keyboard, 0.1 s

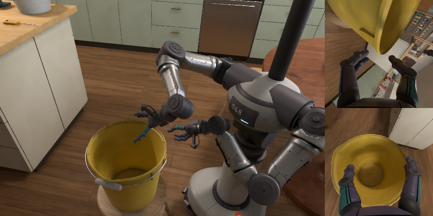R -73 515 550, -77 62 16, 0 -25 97, 83, tips 0 -49 96, 8 49 97, -8 49 97. L 50 591 598, -82 51 26, -55 -82 -15, 33, tips 0 23 96, 8 -22 97, -8 -22 97. Camera 1327, 1 62 78, 100 -2 0

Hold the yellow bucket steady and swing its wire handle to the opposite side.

R> f1 s7 i3 q2 j1 L> a9 f10 x3
